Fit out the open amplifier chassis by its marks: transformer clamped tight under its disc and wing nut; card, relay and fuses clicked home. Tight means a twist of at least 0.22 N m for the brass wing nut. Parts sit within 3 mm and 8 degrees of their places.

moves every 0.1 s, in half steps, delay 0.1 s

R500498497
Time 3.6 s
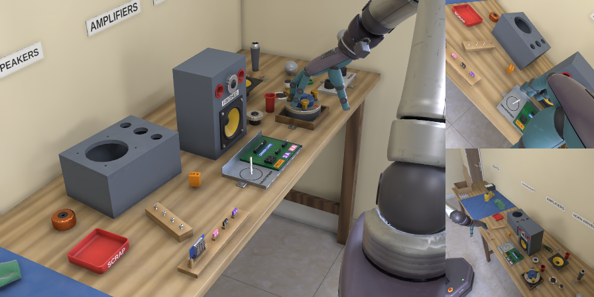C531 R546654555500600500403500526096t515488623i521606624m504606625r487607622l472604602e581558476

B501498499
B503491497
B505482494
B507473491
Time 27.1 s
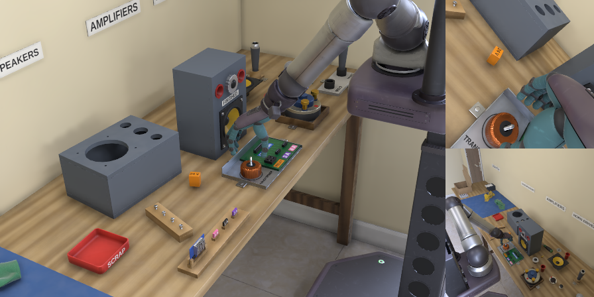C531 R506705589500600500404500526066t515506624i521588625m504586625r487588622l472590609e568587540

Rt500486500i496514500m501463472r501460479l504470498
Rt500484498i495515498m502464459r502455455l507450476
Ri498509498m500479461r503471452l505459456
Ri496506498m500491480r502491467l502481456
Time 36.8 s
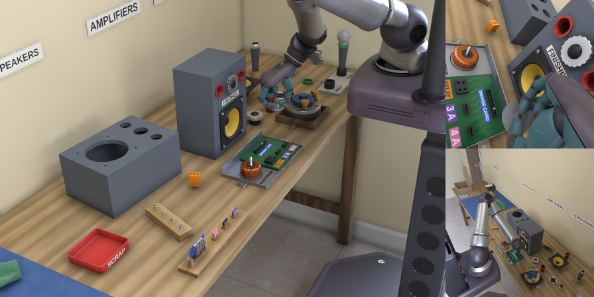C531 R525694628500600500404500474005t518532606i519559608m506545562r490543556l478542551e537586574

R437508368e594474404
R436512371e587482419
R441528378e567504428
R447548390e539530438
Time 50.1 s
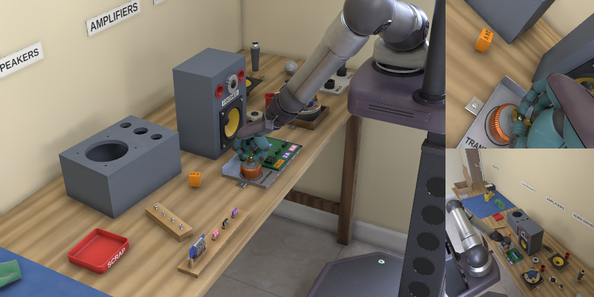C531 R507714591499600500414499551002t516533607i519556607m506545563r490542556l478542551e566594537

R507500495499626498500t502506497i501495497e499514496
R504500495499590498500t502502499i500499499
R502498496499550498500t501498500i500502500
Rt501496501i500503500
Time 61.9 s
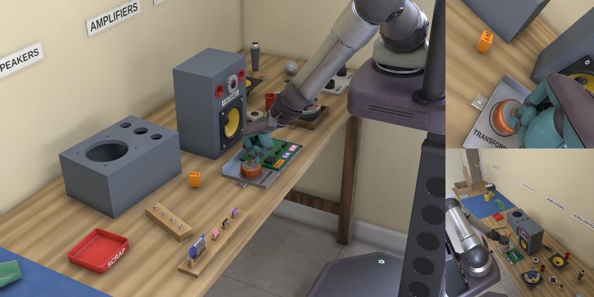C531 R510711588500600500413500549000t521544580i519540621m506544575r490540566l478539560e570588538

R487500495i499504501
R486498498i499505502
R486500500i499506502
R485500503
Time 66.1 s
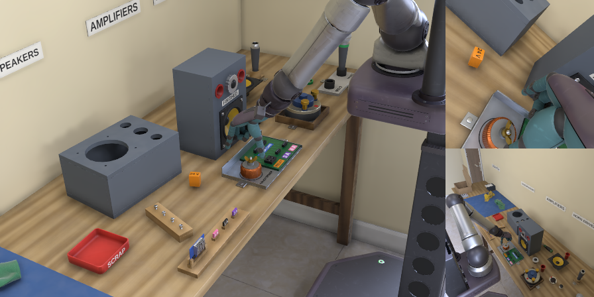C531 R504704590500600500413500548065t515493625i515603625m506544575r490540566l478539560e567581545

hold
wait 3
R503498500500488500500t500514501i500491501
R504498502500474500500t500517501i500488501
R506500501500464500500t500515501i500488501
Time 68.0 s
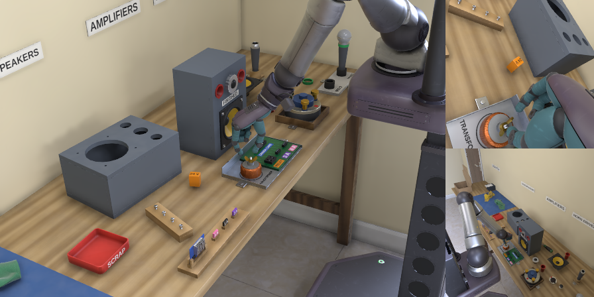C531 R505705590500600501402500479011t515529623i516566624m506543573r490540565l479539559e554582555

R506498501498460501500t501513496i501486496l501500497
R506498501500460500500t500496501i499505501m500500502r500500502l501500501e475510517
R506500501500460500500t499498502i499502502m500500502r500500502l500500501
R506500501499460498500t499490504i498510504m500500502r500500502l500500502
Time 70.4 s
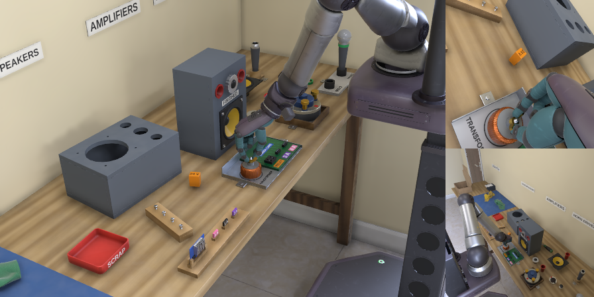C531 R507711590500600499400500499001t511534624i517557625m506544569r490540561l479540555e554585551

R502500503502590499500t509515496i501489496m500500497r500501497l500500498
R504498502502590499500t510516495i501488496m500500497l500501498
R504498502501590502500t511518494i501487495
R504500502500590500500t513518494m500501498r500501499l500501499
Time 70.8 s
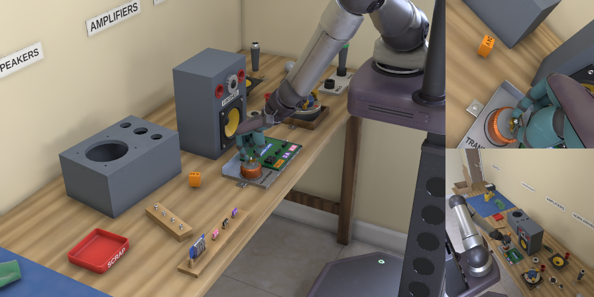C531 R507711590500600500412500548000t509534624i517556625m506544565r490541558l479540552e564586543

R506500501500584500500t514519494i501487495l500501499e544546452
R506498501502560499500t515519494r499501499
R506498501502534499500
hold
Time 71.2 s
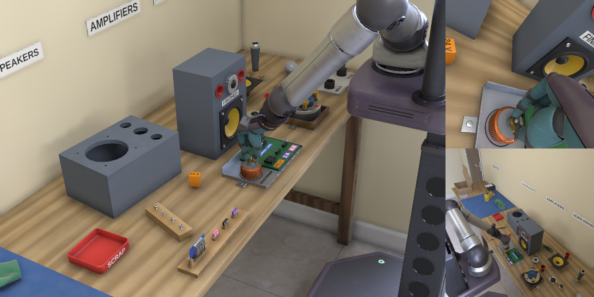C531 R507711590499600499442500582000t507536623i518555625m506545563r490542557l478542551e572592536

R504500502t517517494i501485494r500501499
hold
hold
R503500505502460499500
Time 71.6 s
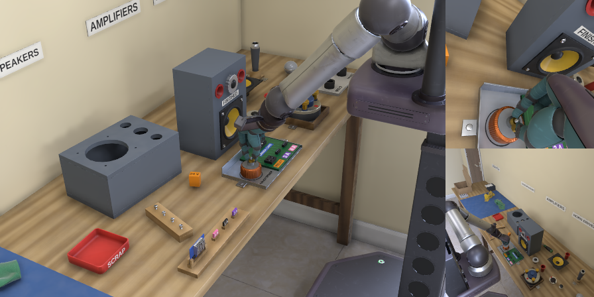C531 R507711590499600500447500585000t506538623i517556625m506545563r490543556l478542551e573593535

R503500505502420499500t513512497i501489496
R505498504500410500500t504504500i500496499
R504494502500422500500t498500499i500501500
R503488500500438500500t497498499i500503500e469468539
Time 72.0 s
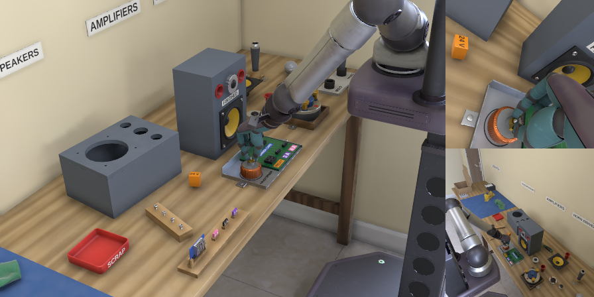C531 R507710590500600500420500560000t509536624i517557626m506545563r490543556l478542551e567586541

R503482500500448500500t497496499i500505499
R504482499500464500500t503491501i499510500m500498503r500498504l500498504
Rt506492501m500499507r500499504l500499503
Rt507495501m500500506r500498507l501498506
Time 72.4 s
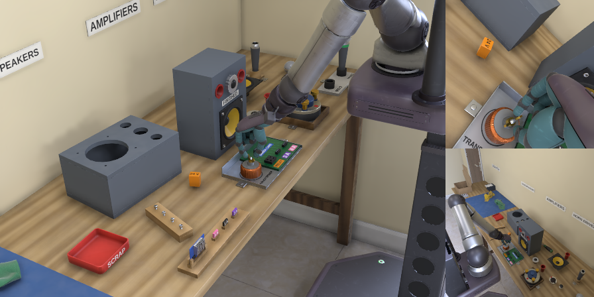C531 R507708591500600500408500538006t507532623i517562625m506544564r490542557l478541552e564583546

Rt505498501i499501500m500500503l501500503
Ri499500500m500500502r500499505l500500503
Rt501499501m500500502r500500502l500500502
R500494500m500501503r500500502
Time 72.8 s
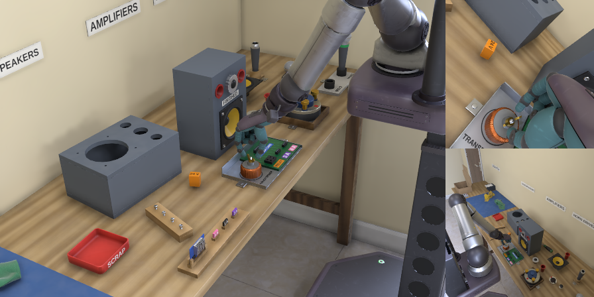C531 R507708590500600500406500535014t514527624i515567625m506543569r490540564l478540557e564582546

R500488500m500500502
R501474502t501500500m500500502r500500501l501500501
R501458502m500500502
R501448502m500500502
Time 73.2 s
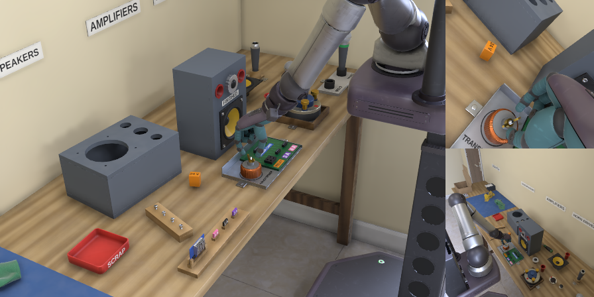C531 R507705590500600500406500535015t515526625i515568625m506543572r490540566l479540559e565579548

R503444500l500499501
R504456502
hold
R501488502
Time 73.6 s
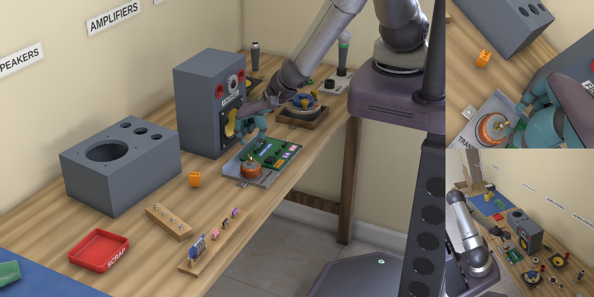C531 R507698590500600500406500535014t515526625i515568625m507543574r490540566l479539560e569572552

hold
hold
hold
hold
B498505500
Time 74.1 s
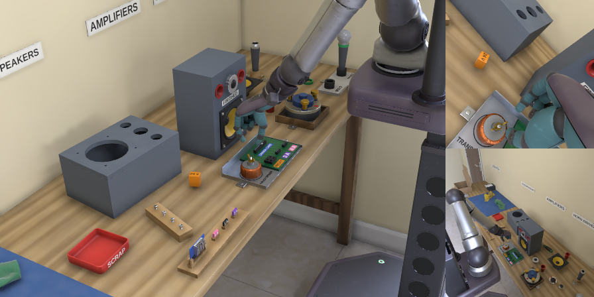C531 R507696590500600500406500535014t515526625i515568625m507543574r490540566l479539560e570571553

B494514500
B490525500
B486534500
B482542501
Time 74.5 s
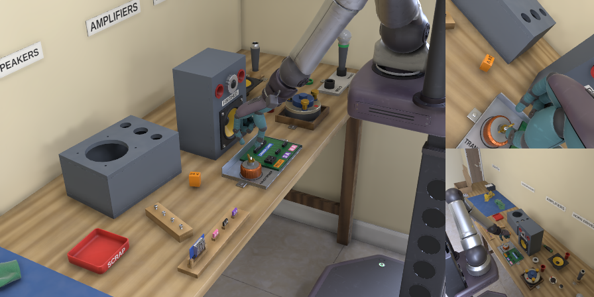C531 R506696583500600500406500535014t515526625i515568625m507543574r490540566l479539560e569571542

B479549501
B477555500
B476559500
B474561500
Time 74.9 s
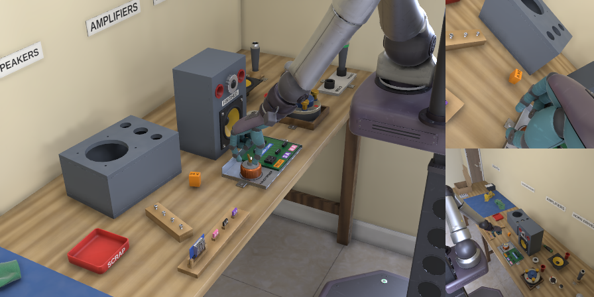C531 R503696559500600500406500535014t515526625i515568625m507543574r490540566l479539560e566571517

B474561500
B475560500
B476558501
B477554501
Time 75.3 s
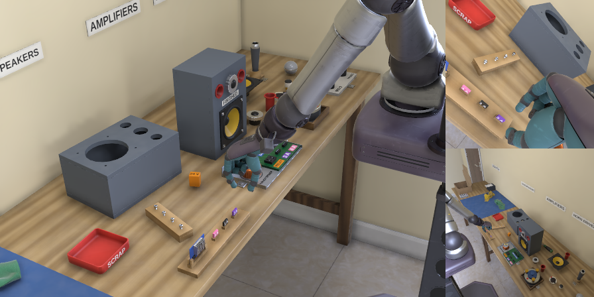C531 R500696533500600500406500535014t515526625i515568625m507543574r490540566l479539560e563571496

B480548500
B483540500
B487532500
B490523500
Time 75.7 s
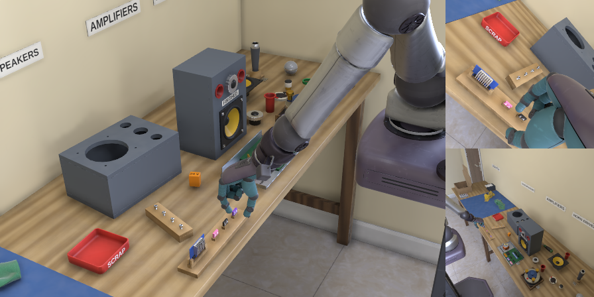C531 R497696510500600501406500535014t515526625i515568625m507543574r490540566l479539560e560571473

B494513500
hold
hold
hold
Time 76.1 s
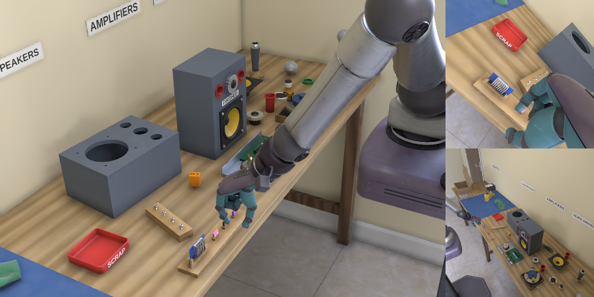C531 R497696503500600501406500535014t515526625i515568625m507543574r490540566l479539560e559571466

hold
hold
hold
hold
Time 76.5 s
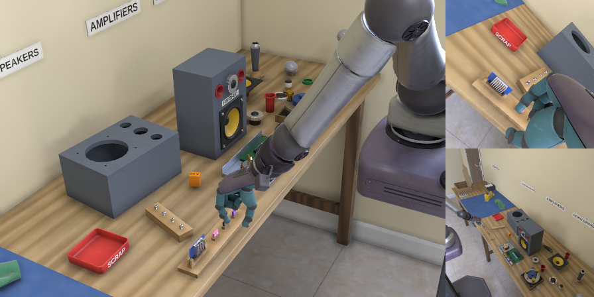C531 R496697504500600500406500535014t515526625i515568625m507543574r490540566l479539560e559571466

hold
R476498497500504500500t500501500i500499500
R448496495500508500500
R415496491500514500500
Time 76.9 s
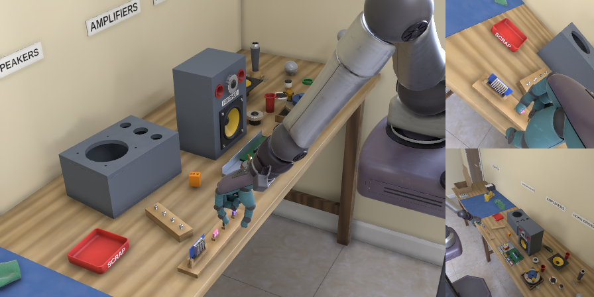C531 R495696503500600500407500536014t515527625i515567625m507543574r490540566l479539560e559571466

R397494489500518500500i500499500
R403498490498518501500
R420502490498514501500
R451504496
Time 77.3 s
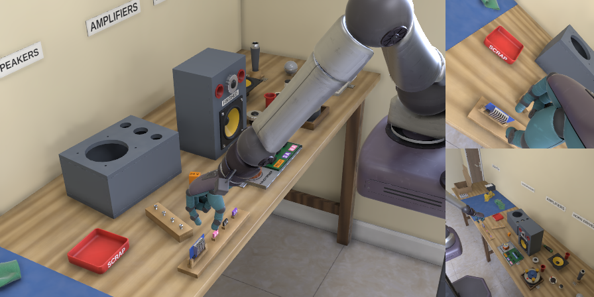C531 R479696501500600500410500545013t515527625i515567626m507543574r490540566l479539560e553573468

hold
hold
hold
R502498499
hold
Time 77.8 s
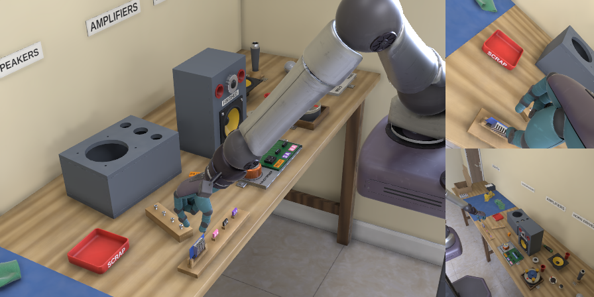C531 R474697501500600500412500547013t515527625i515567625m507543574r490540566l479539560e549575469

R504512502500502500500
R509536506500504500500
R512558506
R511570505501504502500
R508564504
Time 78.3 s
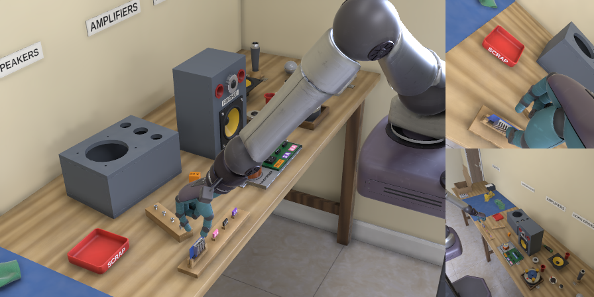C531 R475701501500600500412500548013t515527625i515567625m507543574r490540566l479539560e548579466

R507548503
R505530504t500506500i500495500
R504516502500500500500
Ri500495500
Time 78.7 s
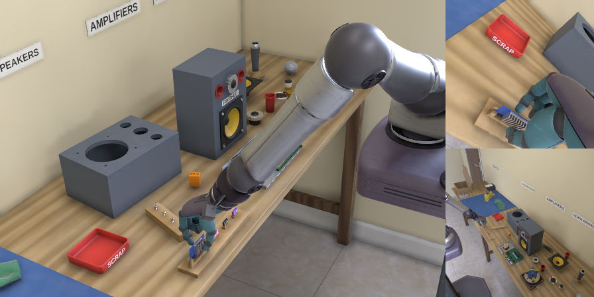C531 R476711502499600500413499549012t515528625i515566626m507543574r490540566l479539560e545588462

Rt500505500i501494500
Rt500505500i501494500
Rt500505500i501494500
Rt500504499i500496499
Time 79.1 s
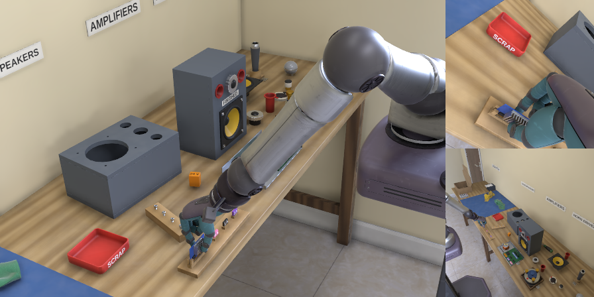C531 R476712502500600500413500549002t515535625i516559626m506543574r490540566l479539560e544589462

Rt501511496i502489496m500500498r500500498l500501498
Rt502518492i503482492m500500497r500500497l501500497
Rt502520492i504480491m500500497l501501497
Rt501521492i503480491m500500497r500500497l501501497
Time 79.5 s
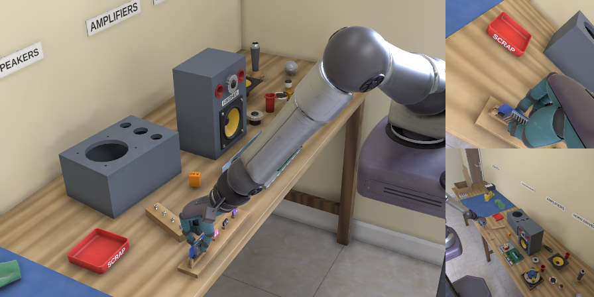C531 R476712502500600500413500549000t516536624i516557626m507544572r490540564l479539558e544589462

Rt501520493m500500497r500500497
Rm500500497l500500498
Rt503520492m500500497r500500497l500500498
hold
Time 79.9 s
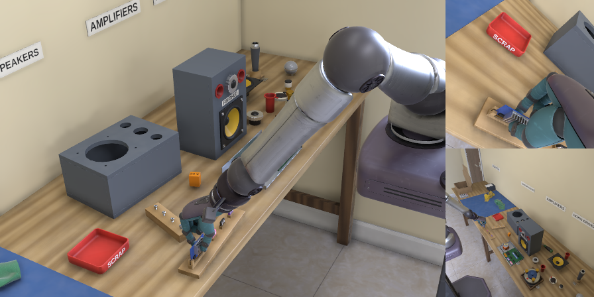C531 R476712502500600500413500549000t515536624i516557625m507544567r490540560l479540554e544589462

Ri503481492m500500497r500501497l500501498
hold
R502496503m500500497r500501498l500501498
R504486502
R504474502
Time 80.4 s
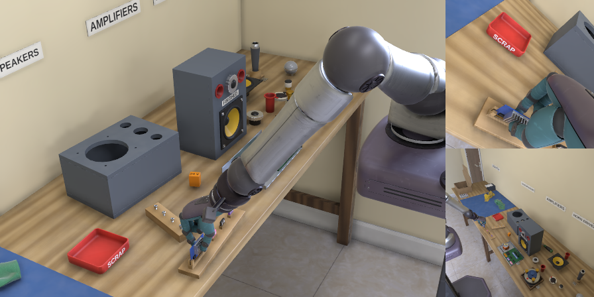C531 R476711502500600500413500549000t515536624i516557625m507544565r490541557l478541552e544588462

R503458500m500501498r499501499
R503444505
R509428523
R517420549t504520493r500502499
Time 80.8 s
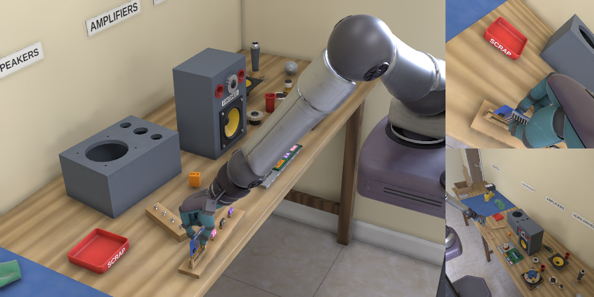C531 R476705502500600500413499549000t515536624i516557625m507545562r490542556l478541551e548581465

R531436586
R541458613
R547482629
R548492635e461472586
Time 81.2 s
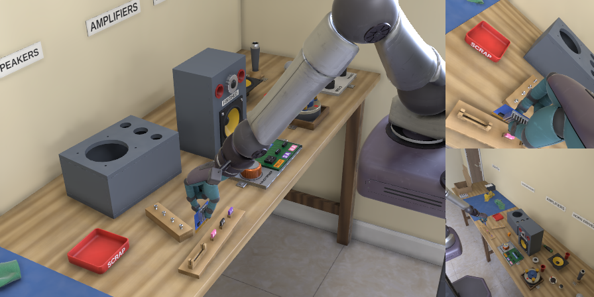C531 R480695513500600500413499549000t515536624i516557625m507545562r490543556l478541551e548572474

R550496636
R550498636
R551498638
R551498638
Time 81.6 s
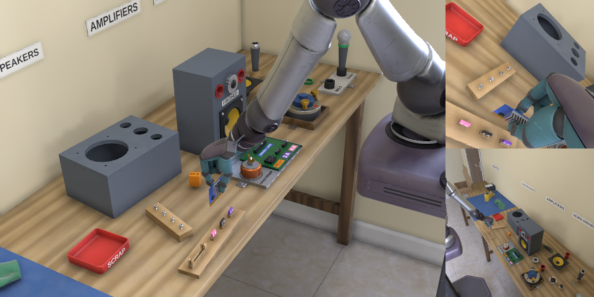C531 R487694536500600500413500549000t515536624i516557625m507545562r490543556l478541551e541568489

R551498638e468492611
R550498636500502500500e473498612
R551498638e479502613
R551498638e486504615
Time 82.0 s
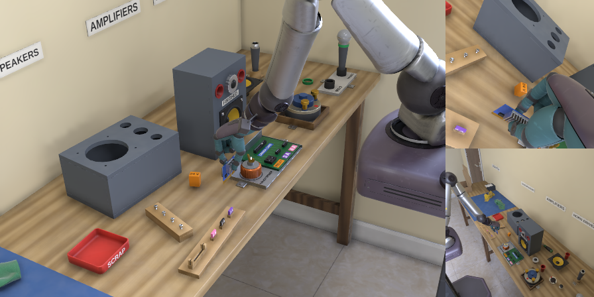C531 R496694561500600500413500549000t515536624i516557625m507545562r490543556l478541551e534566513

R551498638e491506616
R551498638e496510613
R551498638e501514609
R551498638e506518606
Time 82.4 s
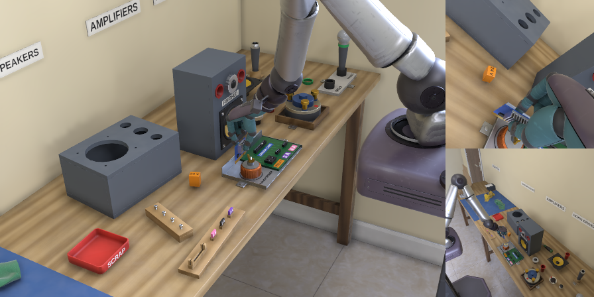C531 R503694584500600500413500550000t515536624i516557625m507545562r490543556l478541551e533567532

R551500638e507524603
R551504635e507530600
R549518632e499546599
R545536620
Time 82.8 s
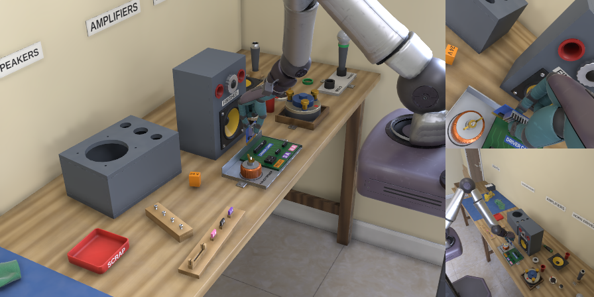C531 R510695604500600500413500549000t515536624i516557625m507545562r490543556l478541551e534570545

R532554587
R521562551
R511548522
hold
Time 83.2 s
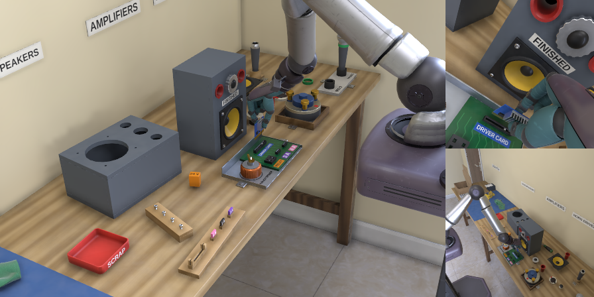C531 R516702621500600500413500550000t515536624i516557625m507545562r490543556l478541551e532580559

hold
hold
hold
hold
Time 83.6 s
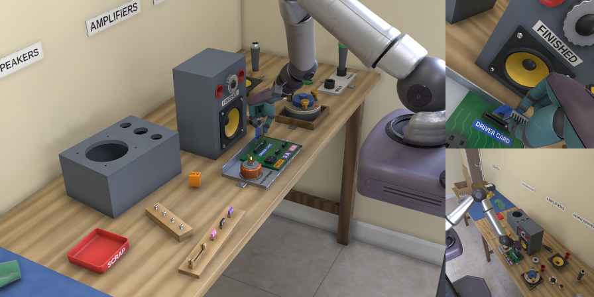C531 R516706622500600500413500550000t515536624i516557625m507545562r490543556l478541551e531583561

hold
R500498497
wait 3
R502506499498504501500
R502512499498506501500
